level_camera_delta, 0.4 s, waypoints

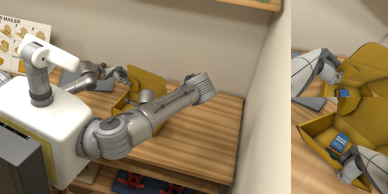R 48 1295 1219, -19 94 -30, 33 35 88, 2, tips 17 38 132, 23 56 131, 6 58 130, -11 59 129. L -9 1158 1391, 80 52 -29, -31 -6 -95, 4, tips 18 -46 129, 24 -63 132, 7 -69 133, -12 -74 130. Base. Camera 2111, 4 67 74, 100 -6 0

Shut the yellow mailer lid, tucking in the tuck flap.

R499513495498500502498t500513496i500501501m500505503r500506503 L510501498499501499496t498486495i499510498m499511498r501506499 B500500500
